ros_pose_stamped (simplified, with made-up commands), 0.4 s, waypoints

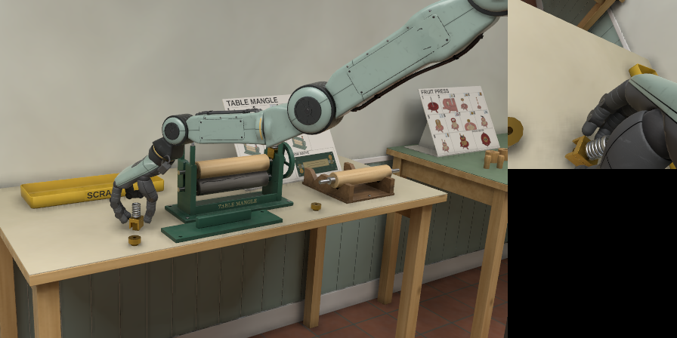R 807 -242 38, -3 -15 -99, 100 -6 -2, 38, tips 19 28 148, 31 85 150, 8 85 150, -13 48 77. Base. Camera 363 1103 558, 11 -96 -27, -99 -13 5
pose: {position: {x: 0.8073, y: -0.2415, z: 0.0376}, orientation: {x: 0.727, y: 0.683, z: -0.063, w: 0.045}}
gripper: {position: 0.0377}
thumb: {thumb_x: 0.0192, thumb_y: 0.0280, thumb_z: 0.1485}
index: {index_x: 0.0308, index_y: 0.0848, index_z: 0.1497}
middle: {middle_x: 0.0078, middle_y: 0.0848, middle_z: 0.1500}
ring: {ring_x: -0.0133, ring_y: 0.0482, ring_z: 0.0765}
base: {forward: 0.0000, left: 0.0000, turn_left: 0.000}

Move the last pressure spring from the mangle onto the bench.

pose: {position: {x: 0.7981, y: -0.2440, z: 0.1090}, orientation: {x: 0.725, y: 0.684, z: -0.062, w: 0.046}}
gripper: {position: 0.0309}
thumb: {thumb_x: 0.0192, thumb_y: 0.0316, thumb_z: 0.1485}
index: {index_x: 0.0308, index_y: 0.0811, index_z: 0.1502}
middle: {middle_x: 0.0078, middle_y: 0.0796, middle_z: 0.1501}
ring: {ring_x: -0.0133, ring_y: 0.0480, ring_z: 0.0802}
base: {forward: -0.0001, left: 0.0000, turn_left: 0.000}
